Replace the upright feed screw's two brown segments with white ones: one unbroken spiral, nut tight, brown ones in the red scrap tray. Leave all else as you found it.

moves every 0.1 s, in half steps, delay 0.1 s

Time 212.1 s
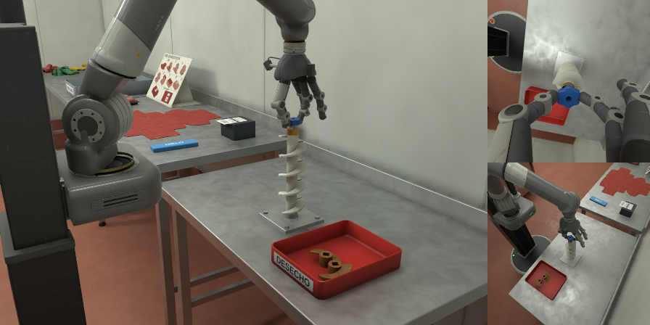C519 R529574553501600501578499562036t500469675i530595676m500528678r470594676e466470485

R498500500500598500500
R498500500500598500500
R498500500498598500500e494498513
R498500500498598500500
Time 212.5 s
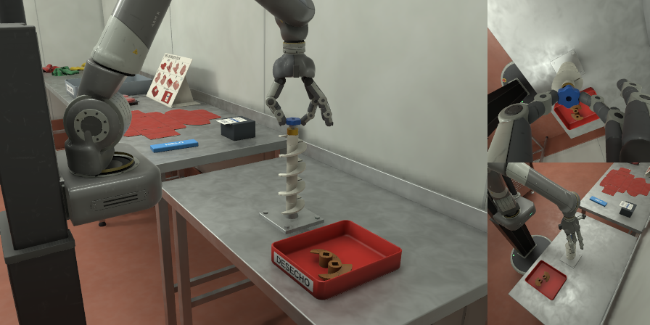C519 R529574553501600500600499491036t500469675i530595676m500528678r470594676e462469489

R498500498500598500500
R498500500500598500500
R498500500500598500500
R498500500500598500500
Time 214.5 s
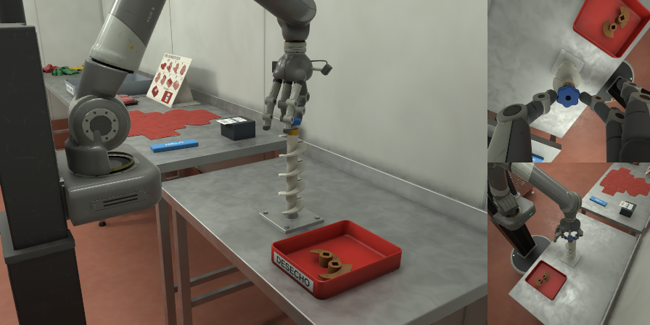C519 R529575553499600498453498412042t500466676i530595676m500530678r470594676e458468497

R500498500500406500500t500496500i500517491r500520489
R502498498502400500500i500521487r500516490
R500498500502400500500i500515489r500515489
R500500500500400500500i500511491
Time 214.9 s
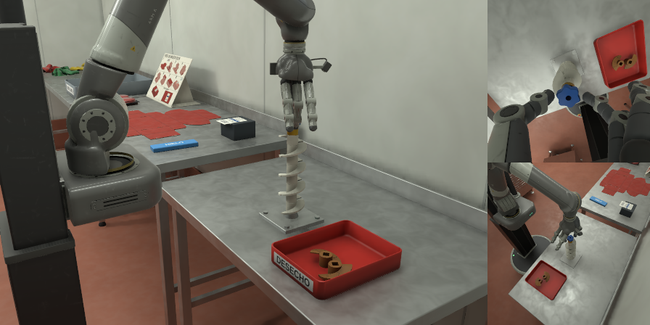C519 R529574553500600499519499402052t500461676i530613666m500537678r470613666e459468494

R500500500500400500500r500508494
R498500500500400500500e511502482
R498500498500400500500
R500500498500402502500i500501499r500502498
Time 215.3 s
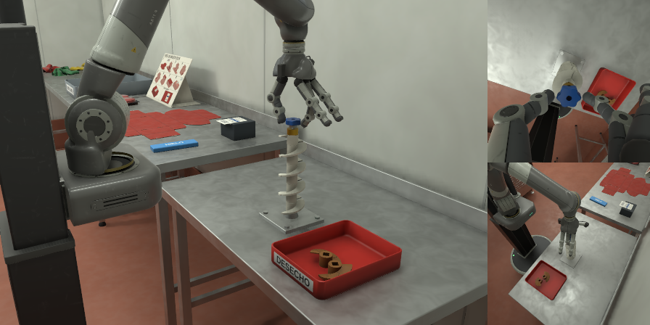C519 R529574553501600499583498444053t500461676i530623658m500537678r470623658e461469490

R500500502500400502500
R500498502500400500500
R500498498500400500500
R500500498500400500500e516508479
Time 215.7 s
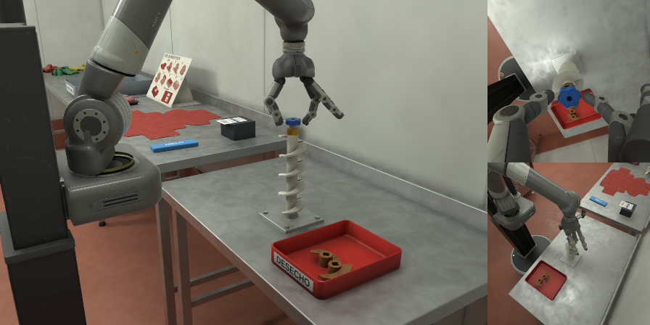C519 R529574553501600500598499519053t500461676i530624657m500537678r470623659e463469487

R502500500500402500500
R500500498500402500500
R500500500500400500500
R500500500500400502500
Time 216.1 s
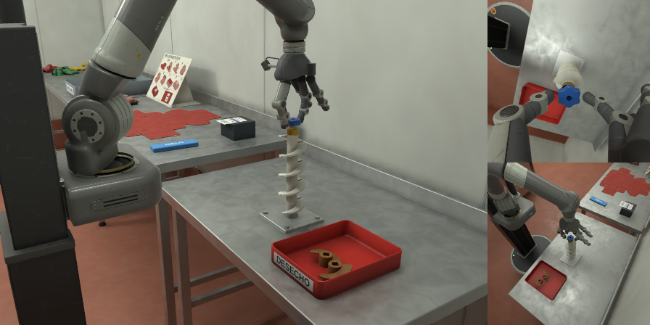C519 R529574553501600501557499582053t500461676i530624657m500537678r470623659e466471483

R500498500500400502500e522512478
R500500500500400500500
R500500500500400500500
R500500500500402500500
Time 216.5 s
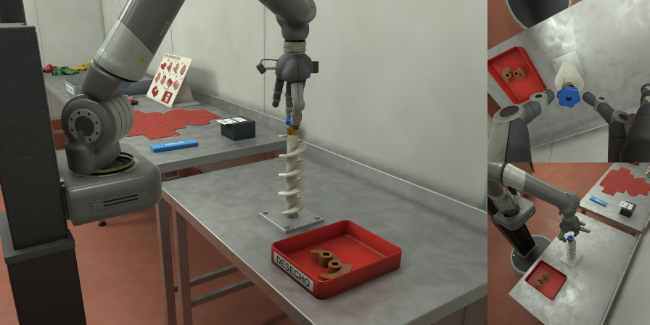C519 R529574553500600501482499598053t500461676i530624657m500537678r470623659e471473479

R502500500500402500500e524518480
R500500500500400500500
R500500500500400500500
R500498500500404500500
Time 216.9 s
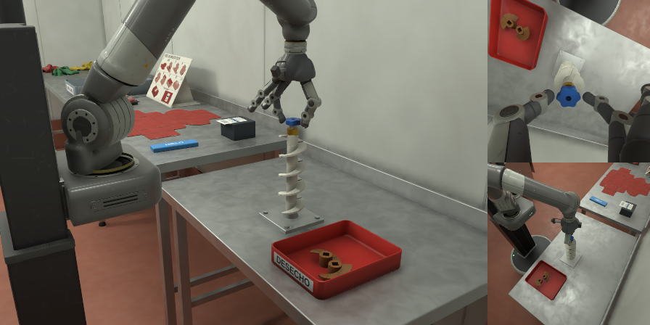C519 R529574553499600501418499557053t500461676i530624657m500537678r470623659e475477474

R500500500500436500500
R500500500500476500500
hold
hold
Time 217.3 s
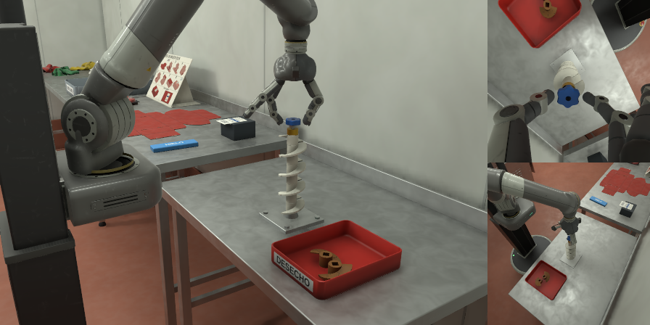C519 R529574553499600500401499512053t500461676i530624657m500537678r470623659e478479472

R500500500500506500500t500502500m500497500r500502498
R500500500500510500500t500511500m500489500
R500500500500516500500t500512500m500488500
R500500500500526500500t500512500m500487500
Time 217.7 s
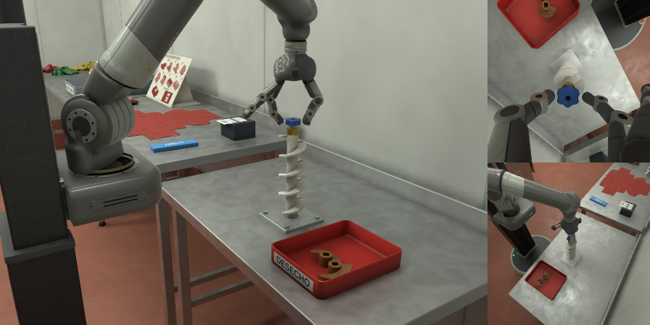C519 R529574553499600501401499516048t500463676i530624657m500534678r470622659e478478473

R500500500500542500500t500504499i500500501m500493498e497496504
R498500500500558500500t500513495i500495504m500477491r500499500
R498502500500578500500t500523491i500493506m500463483r500496503
R500500500500592500500t500527489i500493506m500460480r500493506
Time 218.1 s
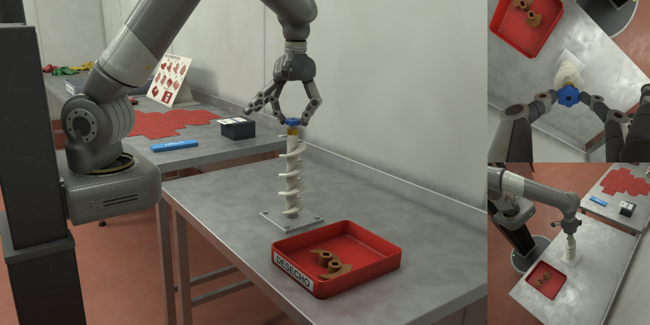C519 R529574553499600501411498546037t500468676i530624658m500528679r470621660e476477474

R500498498500598500500t500528489i500492506m500459480r500494505
R500498498500600500500i500492506r500495503e481488517
R498498498500598500500i500492506r500496503
R498498498500598500500i500492505r500497502
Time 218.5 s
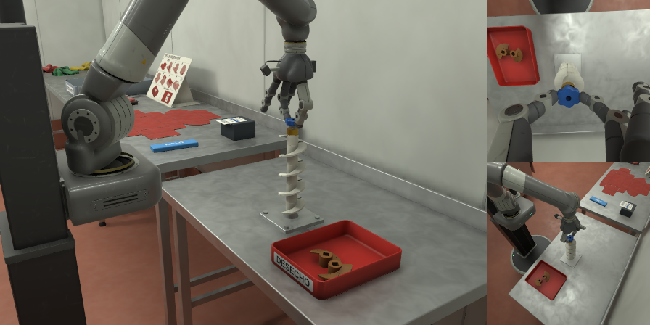C519 R529574553500600501466499594035t500469675i530614665m500527678r470611668e472474478

R498498498500600500500t500527490i500492505
R498498498500600500500i500492505
R498498498500598500500i500492505e487492516
R498498498500598500500i500492504r500499501
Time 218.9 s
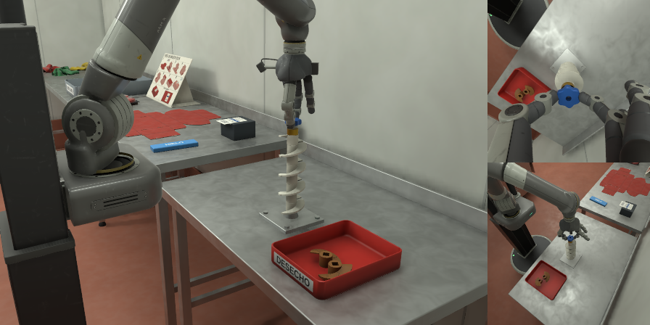C519 R529574553501600501541499591035t500470675i530605671m500528678r470608670e467471482

R498498498500598500500
R498498498498600500500
R498498498500600500500i500497501r500500499
R498498498500598500500
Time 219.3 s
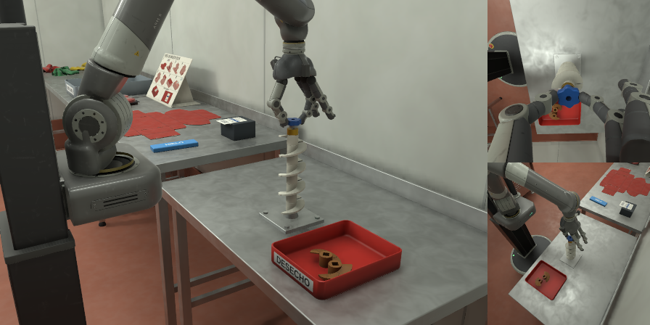C519 R529574553501600500593499537035t500470675i530597675m500528678r470606671e464470486

R498498498500598500500e494498511
R498498498500600500500
R498498498500598500500
R498498500500598500500
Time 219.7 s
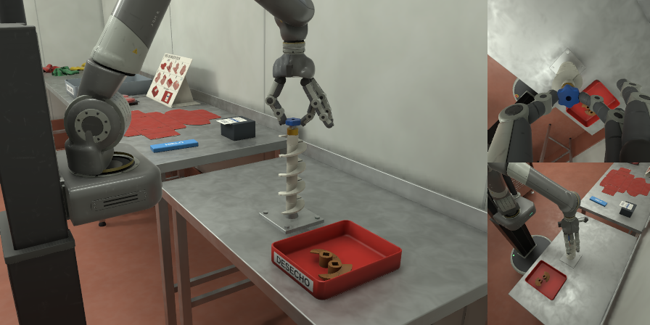C519 R529574553501600499592498461035t500470675i530595676m500528678r470602674e462469490

R498498500500600500500
R498498500500600500500
R498498500500598500500
R498498500500598500500e497500508
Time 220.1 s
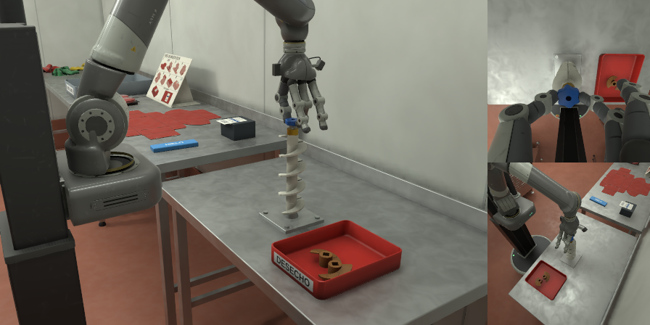C519 R529574553501600499539498408035t500470675i530595676m500528678r470602674e460468493

R498498500500598500500
R498498500500600500500
R498498500500596500500
R498498500500564500500
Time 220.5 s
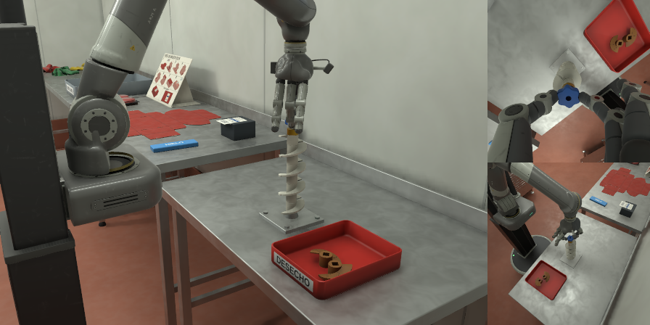C519 R529574553499600498464498407035t500469675i530595676m500527678r470602674e458468496

R498498500500524500500
hold
hold
R498498500500494500500t500517495m500474491r500504498
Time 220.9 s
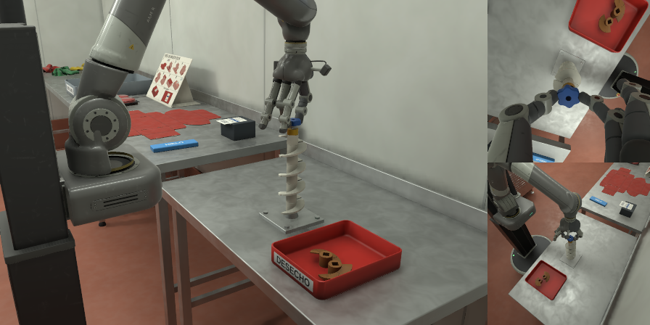C519 R529574553499600499438498421035t500469675i530595676m500527678r470602674e458468497

R498498500500490500500t500503499m500495499r500501500
R498498500500482500500t500499500m500501500
R498498500500472500500t500498500m500502500
R498500500500456500500t500497500m500503500
